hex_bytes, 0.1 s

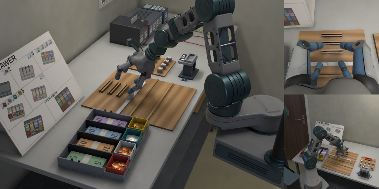R -21 829 1446, -54 81 23, 81 42 41, 74, tips 0 -47 158, 47 0 157, 0 46 158, -59 0 159. Camera 909, 2 53 85, 100 -4 0

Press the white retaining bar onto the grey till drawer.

78E7AC7E28008008008948008008008008008008008008008358007FA
